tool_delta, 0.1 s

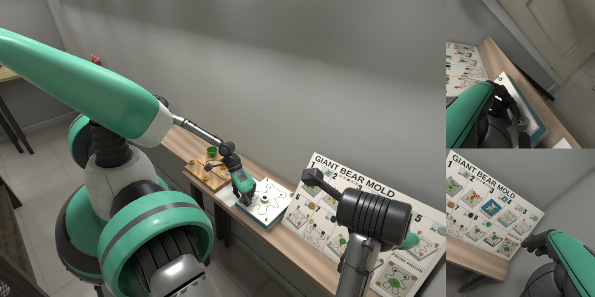R 249 441 259, 0 100 0, 83 0 55, 96, tips 15 -12 123, 21 106 124, 4 106 125, -13 107 122, -28 104 102. L 51 765 665, 5 100 0, -55 2 83, 16, tips 18 -25 106, 17 -68 108, 6 -43 73, -10 -40 64, -21 -39 58. Base. Camera 810, -2 60 80, 100 3 0

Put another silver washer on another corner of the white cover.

R500500500 L498502481500499497501t500501501i500500500m500500501r500500500l500500501 B500500500
